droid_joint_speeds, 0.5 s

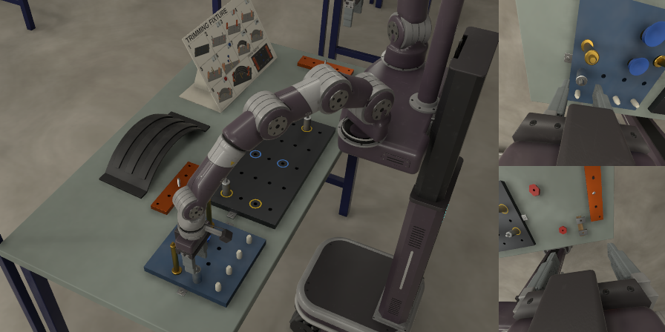R joints 44 7 26 108 0 39 -44, 301 -422 302, 0 -1 -100, 0 -100 1, 94. L joints 57 60 22 56 0 42 -57, 335 616 105, 0 0 -100, 0 -100 0, 46. Torso joints 836. Base. Camera -200 1361 1320, 33 -64 -69, -89 -45 0

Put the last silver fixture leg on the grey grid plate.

[0.00, 0.00, 0.00, 0.00, 0.00, 0.00, 0.00, 0.00, -0.01, 0.26, -0.03, -0.17, 0.00, -0.06, 0.01, 0.51, 0.000, 0.000, 0.000, 0.000]
